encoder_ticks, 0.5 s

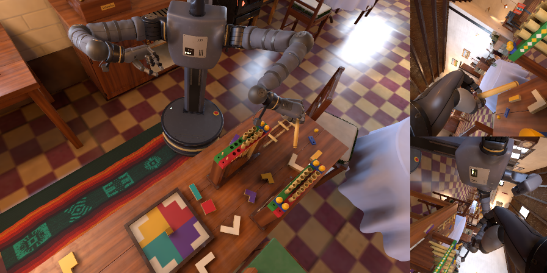R joints 99 60 -76 102 -18 76 46, 418 -121 1121, 31 84 -44, -93 35 2, 14, tips 15 27 124, 15 67 125, 6 43 74, -10 40 66, -21 39 60. L joints 126 46 -131 97 51 -114 94, 532 469 1033, -15 61 -78, -40 -75 -52, 4, tips 16 -33 124, 16 -60 125, 7 -44 66, -10 -42 59, -21 -41 53. Torso joints 572. Base. Camera 1093 72 1730, -53 3 -84, -7 99 8
3170,2735,1180,3207,1839,2913,2567,14,15,27,124,15,67,125,6,43,74,-10,40,66,-21,39,60,3478,2570,559,3152,2630,750,3115,4,16,-33,124,16,-60,125,7,-44,66,-10,-42,59,-21,-41,53,572,0,0,2048

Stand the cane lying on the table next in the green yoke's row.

3171,2735,1180,3206,1840,2913,2567,14,15,26,124,15,67,125,6,44,74,-10,40,66,-21,39,59,3523,2442,588,3115,2663,788,2862,0,16,-37,123,16,-55,124,7,-44,66,-10,-42,58,-21,-41,53,571,0,0,2048
